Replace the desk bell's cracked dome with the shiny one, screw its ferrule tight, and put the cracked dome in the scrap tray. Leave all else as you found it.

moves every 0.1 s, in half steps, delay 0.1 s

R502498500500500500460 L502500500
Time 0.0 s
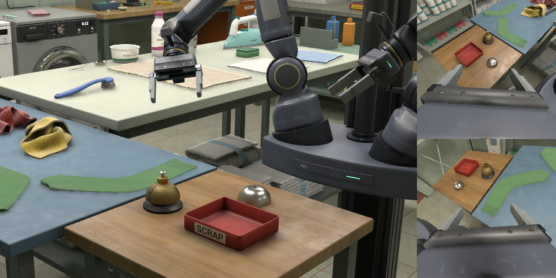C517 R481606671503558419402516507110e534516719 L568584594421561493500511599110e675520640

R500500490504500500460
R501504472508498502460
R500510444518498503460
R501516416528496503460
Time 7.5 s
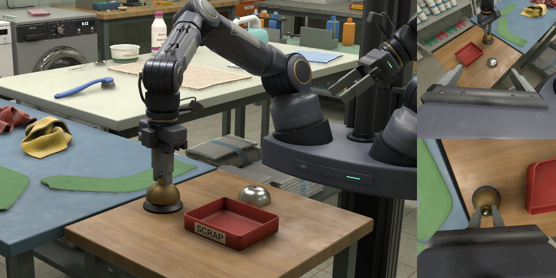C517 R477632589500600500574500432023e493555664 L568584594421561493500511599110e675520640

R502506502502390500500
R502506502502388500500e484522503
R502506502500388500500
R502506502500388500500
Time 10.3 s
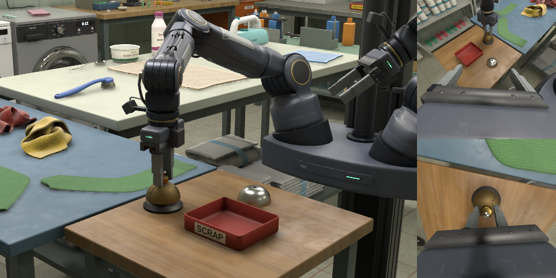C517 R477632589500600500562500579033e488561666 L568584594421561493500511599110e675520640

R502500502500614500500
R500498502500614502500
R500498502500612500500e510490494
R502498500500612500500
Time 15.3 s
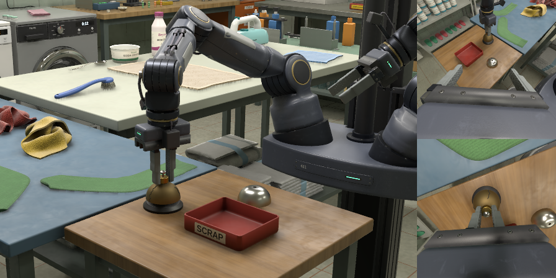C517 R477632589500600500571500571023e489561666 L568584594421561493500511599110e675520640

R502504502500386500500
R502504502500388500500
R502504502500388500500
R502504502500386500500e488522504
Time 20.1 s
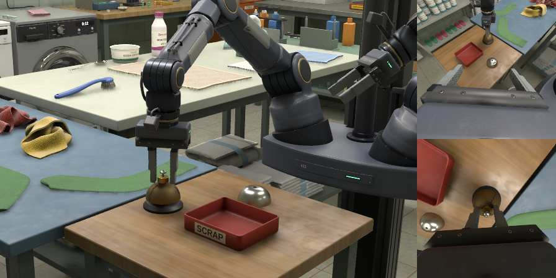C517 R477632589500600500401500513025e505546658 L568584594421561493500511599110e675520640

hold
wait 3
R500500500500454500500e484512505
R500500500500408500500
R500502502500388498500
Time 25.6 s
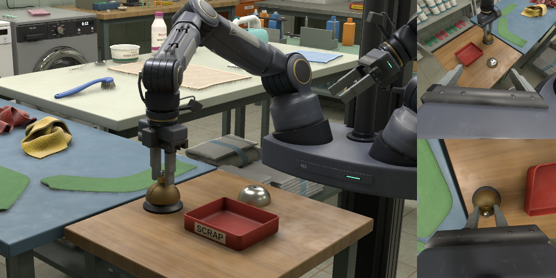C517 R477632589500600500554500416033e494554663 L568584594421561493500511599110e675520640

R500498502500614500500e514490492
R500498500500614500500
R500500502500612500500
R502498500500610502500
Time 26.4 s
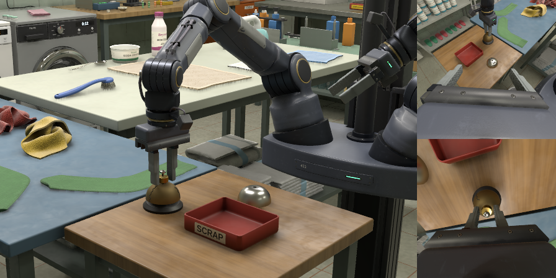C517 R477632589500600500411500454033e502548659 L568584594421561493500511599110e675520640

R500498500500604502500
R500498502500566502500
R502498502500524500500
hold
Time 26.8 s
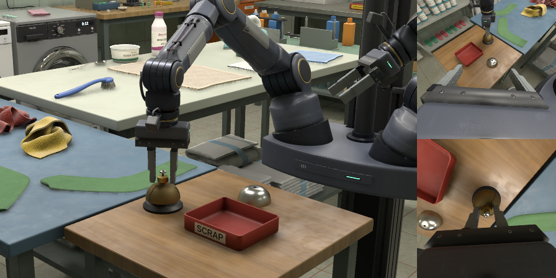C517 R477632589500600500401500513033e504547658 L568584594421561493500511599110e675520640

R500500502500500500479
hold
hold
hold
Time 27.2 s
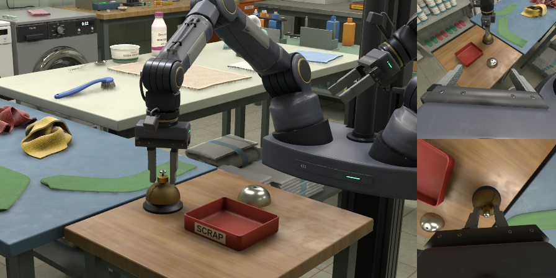C517 R477632589500600500401500513029e504547658 L568584594421561493500511599110e675520640

hold
hold
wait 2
R502500502500454500500
R502500502500408500500
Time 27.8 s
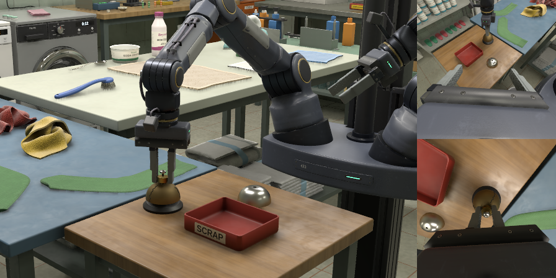C517 R477632589500600500401500513023e504547658 L568584594421561493500511599110e675520640

R502502502500388500500e476516511
R502502502500386500500
R502504502500388500500
R502504502500386500500
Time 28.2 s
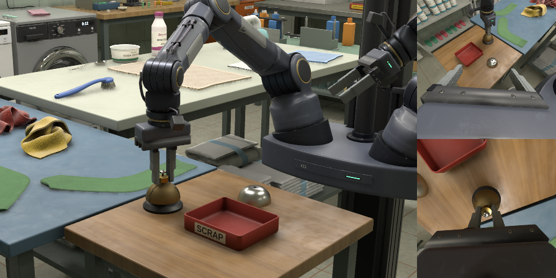C517 R477632589500600500424500435023e499550661 L568584594421561493500511599110e675520640

R502502502500388498500
R502502502500388498500e480520507
R502502502500386500500
R502504502500388500500
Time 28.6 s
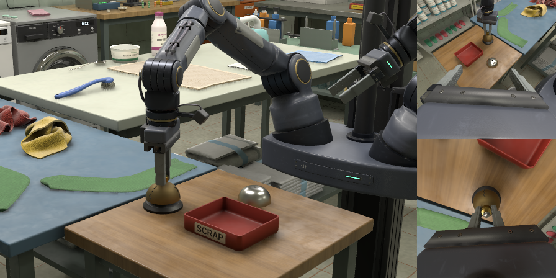C517 R477632589500600500496500400023e496552662 L568584594421561493500511599110e675520640

R502504502500386500500
R502502502500386500500e480522505
R502502502500386500500
R502502502500388500500
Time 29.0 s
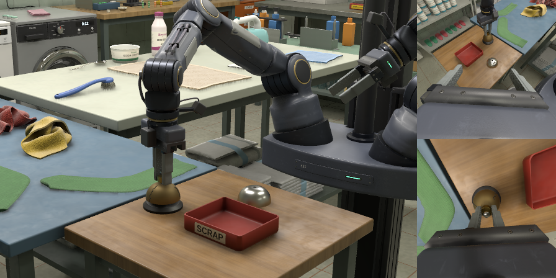C517 R477632589500600500572500430023e492556664 L568584594421561493500511599110e675520640

R502504502502388500500
R502504502500388500500
R502504502500388500500e486520504
R502502502500384500500
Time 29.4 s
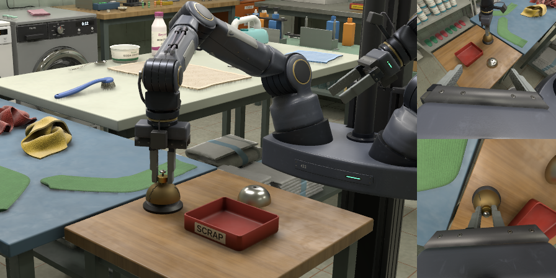C517 R477632589500600500600500505023e490559665 L568584594421561493500511599110e675520640

R502502502500386500500
R502502502500388500500e488520504
R502502502500388500500
R502504502500386500500
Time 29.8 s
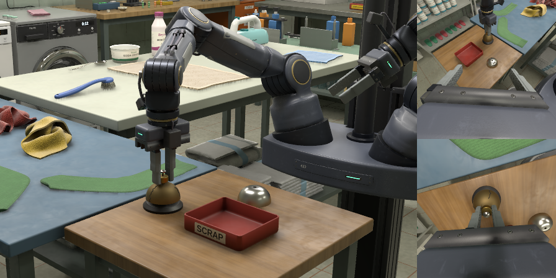C517 R477632589500600500563500577023e488562666 L568584594421561493500511599110e675520640

R502504502500388500500
R502502502500386500500e488520502
R502502502500386500500
R502500502500386500500
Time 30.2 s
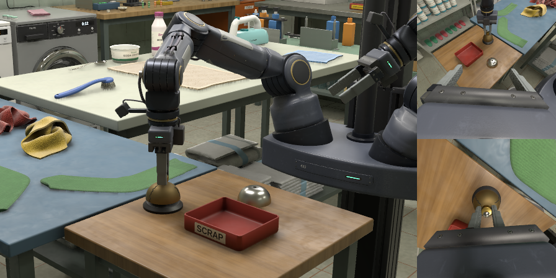C517 R477632589500600500486500599023e486565667 L568584594421561493500511599110e675520640

R502500502500386500500
R502498502500396500510e492518502
R502498502500434500500
R502498502500474500500
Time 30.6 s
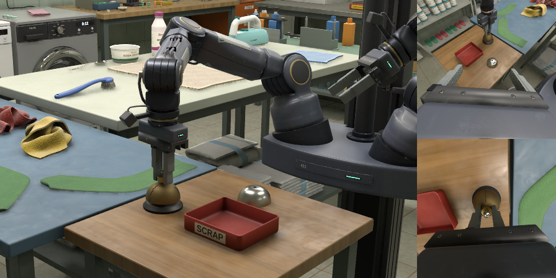C517 R477632589500600500421500561023e484568667 L568584594421561493500511599110e675520640

hold
hold
hold
R500498500500508500500
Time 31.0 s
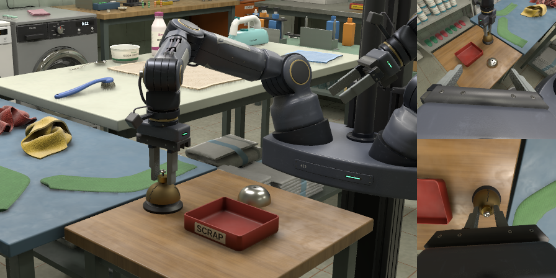C517 R477632589500600500418500557033e484568667 L568584594421561493500511599110e675520640

R500498500500542500500
R500498502500580500500
R502498502500598500500
R502498502500602500500e504492498
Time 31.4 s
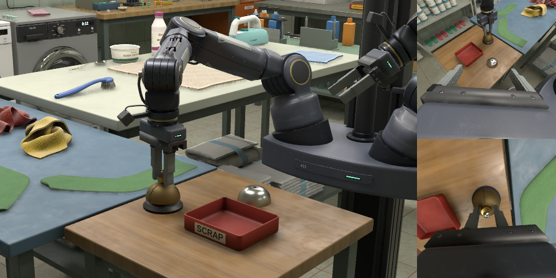C517 R477632589500600500453500588033e486566667 L568584594421561493500511599110e675520640

R502498502500604500500
R500500502500602500500
R502498500500602502500
R500498500500602502500e508490496
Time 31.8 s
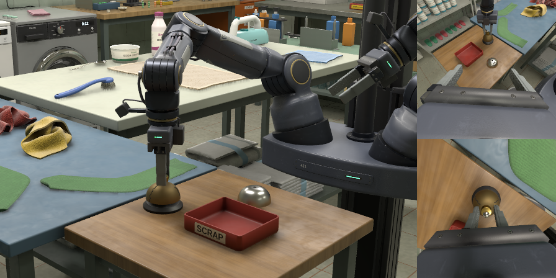C517 R477632589500600500527500596033e487563666 L568584594421561493500511599110e675520640

R502498502500604500500
R500500502500604500500
R500498502500602500500
R502498502500602500500e508490496
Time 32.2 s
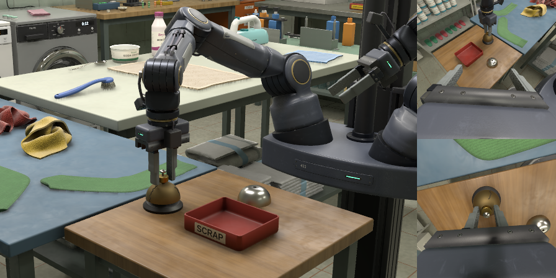C517 R477632589500600500581500559033e488561666 L568584594421561493500511599110e675520640

R502498502500604500500
R502500502500604500500
R502498500500602500500
R500498502500602500500e508490496
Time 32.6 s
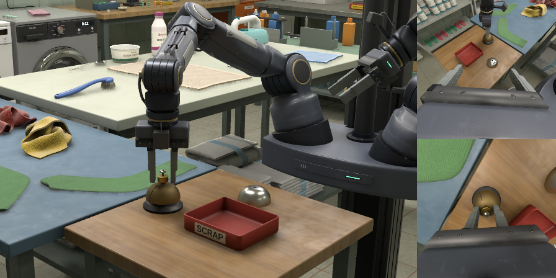C517 R477632589500600501597500478033e491557664 L568584594421561493500511599110e675520640

R500498502500600500500
R500500502500598500500
R502498500500562502500
hold
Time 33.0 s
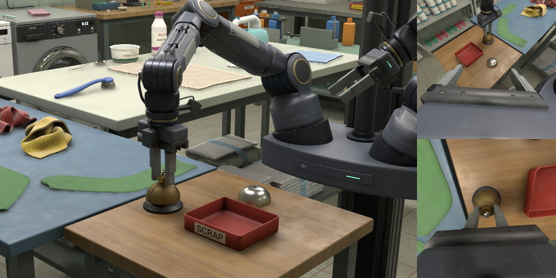C517 R477632589500600500565500424033e493555663 L568584594421561493500511599110e675520640

hold
R500498502498500500479
hold
hold
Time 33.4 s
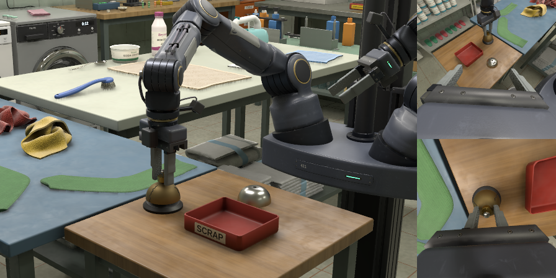C517 R477632589500600500564500423031e493554664 L568584594421561493500511599110e675520640

hold
hold
hold
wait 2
R502500502500454500500
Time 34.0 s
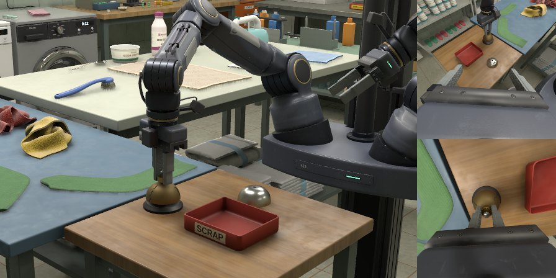C517 R477632589500600500564500423023e493554664 L568584594421561493500511599110e675520640

R500502502500410500500e486520504
R500502502500394500500
R500504502500392500500
R500504502502390500500
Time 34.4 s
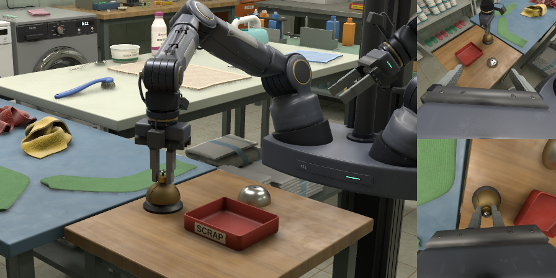C517 R477632589500600500599500485023e491557665 L568584594421561493500511599110e675520640

R500504502502392500500e486522502
R500504502500392500500
R500504502500392500500
R500504502500392500500
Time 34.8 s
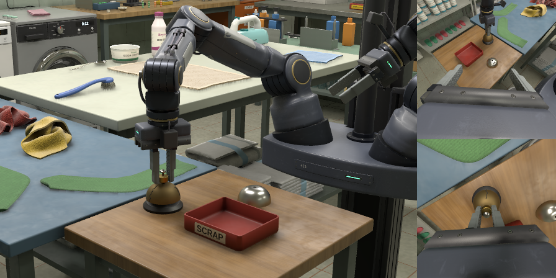C517 R477632589500600500580500560023e489561666 L568584594421561493500511599110e675520640

R500504502500392500500e488522502
R500504502500390500500
R500502502500392500500
R500500502500392500500
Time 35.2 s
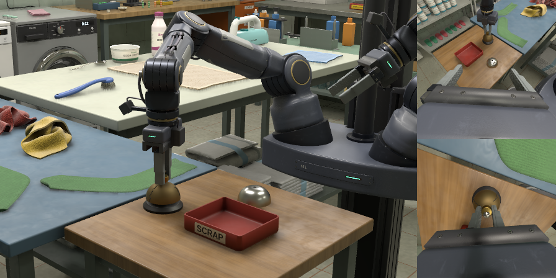C517 R477632589500600500512500599023e487564666 L568584594421561493500511599110e675520640

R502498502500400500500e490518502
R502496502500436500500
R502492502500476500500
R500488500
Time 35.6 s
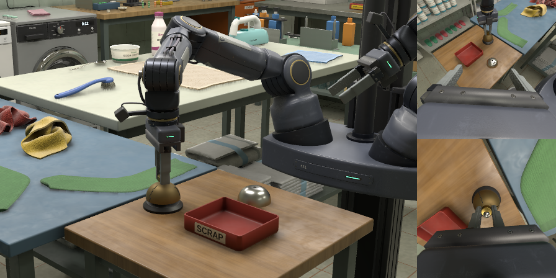C517 R477631589500600500465500593023e485566667 L568584594421561493500511599110e675520640

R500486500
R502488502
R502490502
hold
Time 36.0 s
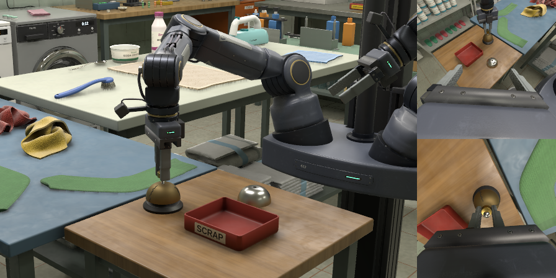C517 R477629589500600500465500593023e486565667 L568584594421561493500511599110e675520640

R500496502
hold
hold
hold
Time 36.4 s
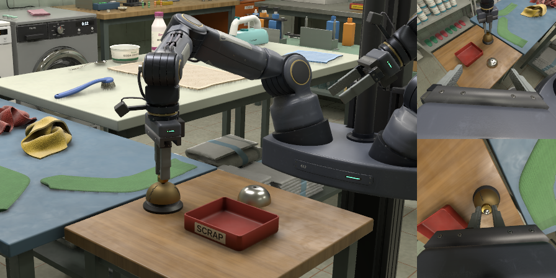C517 R477629589500600500465500594023e486565667 L568584594421561493500511599110e675520640

hold
R494486508496504504500
R481472519492506510500
R461460541485510516500
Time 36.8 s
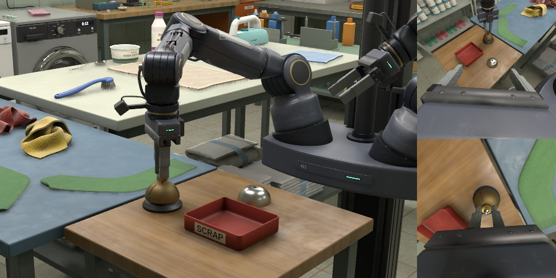C517 R475627591497600497467501594023e485562670 L568584594421561493500511599110e675520640

R442456560481514519500
R429462576479518521500
R427480578479516521500e497462602
R423486577479516521500
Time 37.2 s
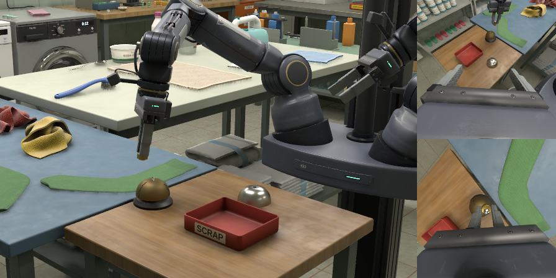C517 R463620603482597486476510597023e485554686 L568584594421561493500511599110e675520640

R423486577479516521500
R429482576481516521500
R438484568483514519500
R456488549488510514500e516484547
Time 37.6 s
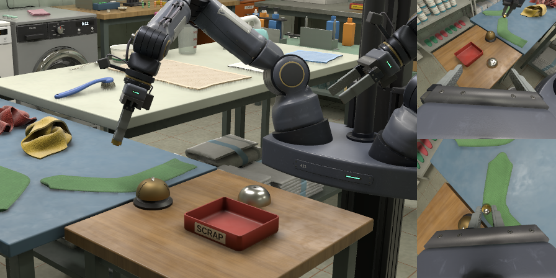C517 R446617621464590474485522596023e489544708 L568584594421561493500511599110e675520640

R473492531492506510500
R488494514
hold
hold
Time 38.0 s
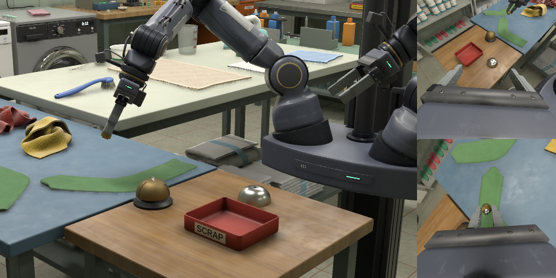C517 R442616625459587472487525596023e491543712 L568584594421561493500511599110e675520640

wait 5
L500498500
L492494496498500502500
L478484489496500506500
L463474481494498510500
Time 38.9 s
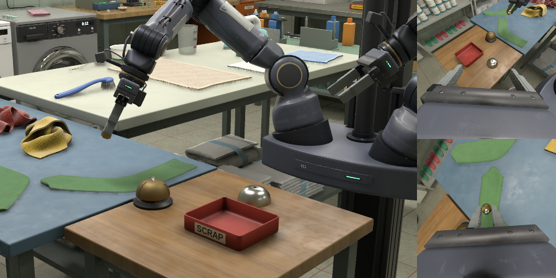C517 R442616625459587472487524596023e491543712 L567584593421560493500512599110e673520638

L447468474492496514500
L429460468489496516500
L415454461487494518500
L407454457487492520500
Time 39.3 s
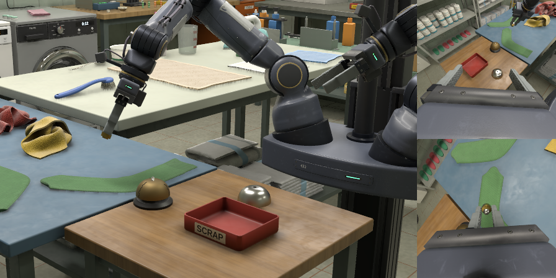C517 R442616625459587472487524596023e491543712 L553576587415552487496518598110e664517631

L399456457489490520500
L391462454491486518500
L391474456494482514500
L393488460496480510500
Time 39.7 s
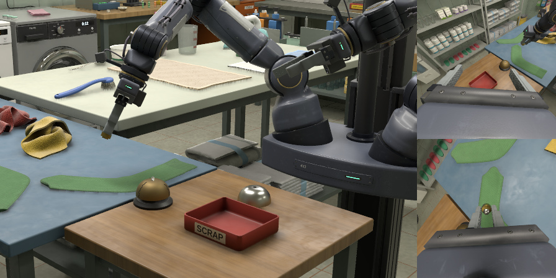C517 R442616625459587472487524596023e491543712 L531568578411540476485524596110e647516620

R504498500 L397506465500478504500e408518441
L401526473506476498500e402526445
L408550485510478490500e400534449
L420568497515480484500e403540455
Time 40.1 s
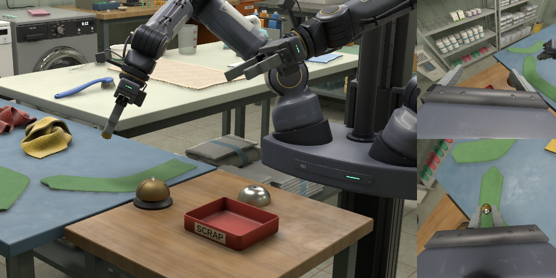C517 R442616625459587472487524596023e491543712 L508572571416540463470522593110e627521609

L432586512519482479500e403544461
L443598526523486473500
L457600541525492471500
L466600551527496471500
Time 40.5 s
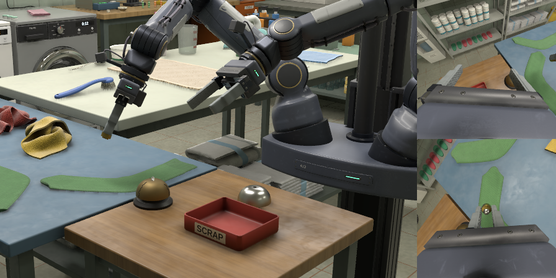C517 R442616625459587472487525596023e491543712 L494591575429559461462515591110e608531602

L474594557527500473500e435548484
L484580557525502475500e444542490
L490566554521504479500e456538493
L496554548519504483500e464532495
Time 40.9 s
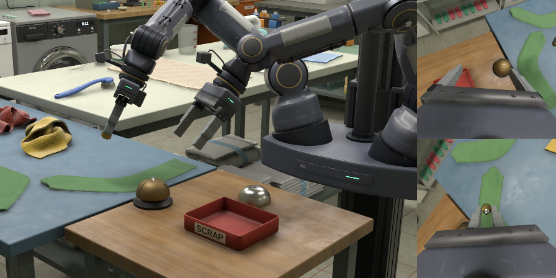C517 R442616625459587472487525596023e491543712 L489611587444578474464505593110e596540600

L499538536514504486500
L501520522
L502506508502502498500
hold
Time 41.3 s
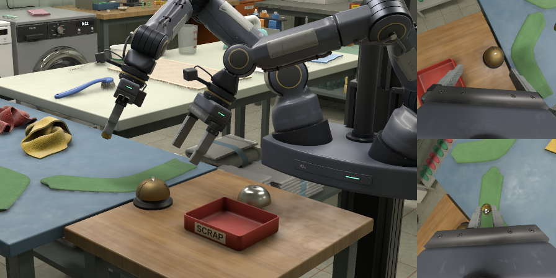C517 R442616625459587472487525596023e491543712 L488618593450584482467500594110e592544599

hold
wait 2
L504496500
L506496500
hold
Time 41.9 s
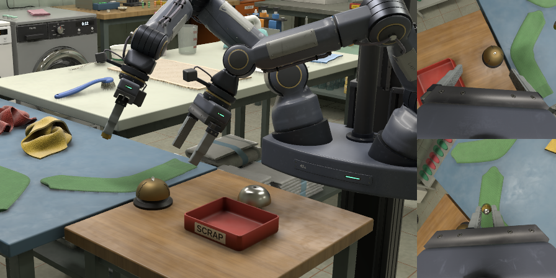C517 R442616625459587472487525596023e491543712 L488618593450585482467500594110e593543599

hold
L502498500
hold
L498502502
L488512504
L472526507500502500500
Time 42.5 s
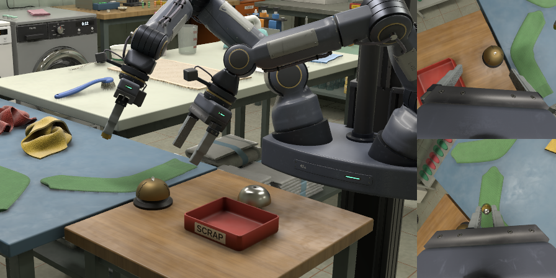C517 R442616625459587472487525596023e491543712 L488618593450585482467500594110e591544599

L452542510500504500500
L442556510500504500486
L444566502
L456560495500502502500
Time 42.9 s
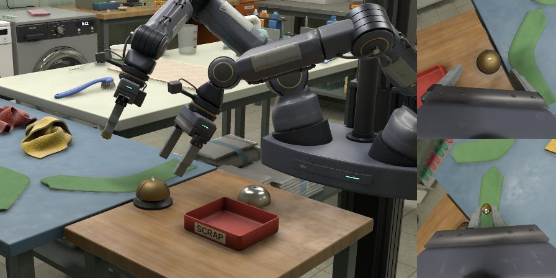C517 R442616625459587472487525596023e491543712 L477629595450585484469500595110e580556601

L470548493
L480534493
L488522496
L494510498
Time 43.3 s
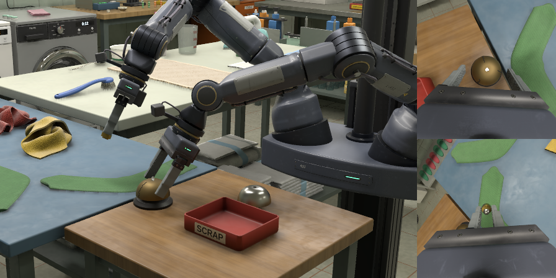C517 R442616625459587472487525596023e491543712 L470638593449585484470500595096e575564601

L500502500
hold
L502498502500500500465
hold
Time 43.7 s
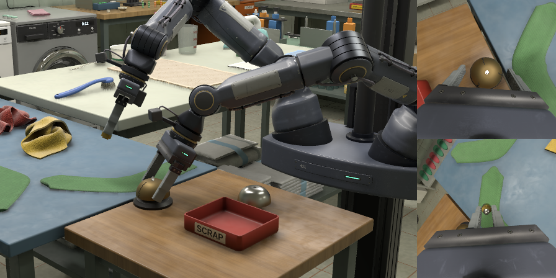C517 R442616625459587472487525596023e491543712 L470639593449585484470500595096e574565601

hold
hold
hold
hold
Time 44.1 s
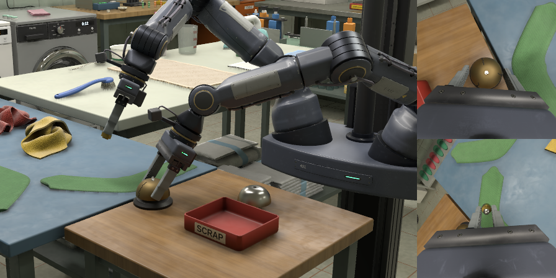C517 R442616625459587472487525596023e491543712 L470639594449585484470500595074e574565601

hold
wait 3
L504486500
L504470500
L504446498500496500500
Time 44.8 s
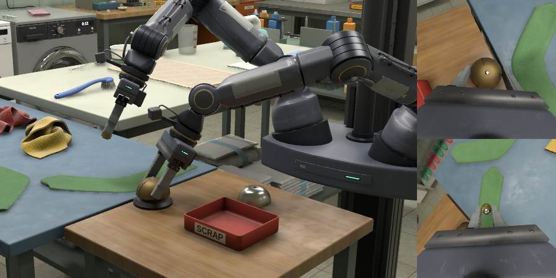C517 R442616625459587472487525596023e491543712 L470637593449585484470500595073e575564601

L508432494500490500500
L523438483500488500500
L541454465500488500500
L564480448500486500500e545460478
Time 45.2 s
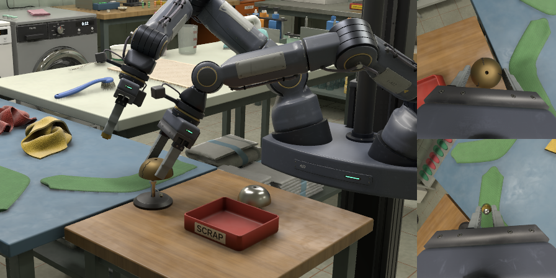C517 R442616625459587472487525596023e491543712 L474625589451585480463500593073e579557601

L578498435500486500500e555460472
L586506431500486500500
L586508429500486500500
L588508429500488500500
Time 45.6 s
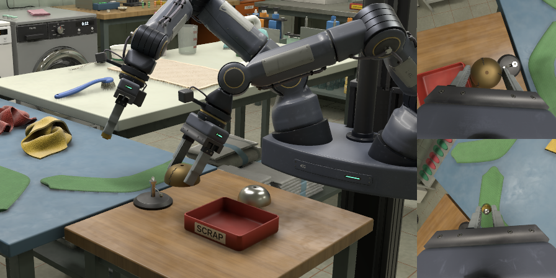C517 R442616625459587472487525596023e491543712 L491626575453585475453500588073e592548594

L586512431500488500500
L578518437500488500500
L566522446500488500500
L549520460500490500500
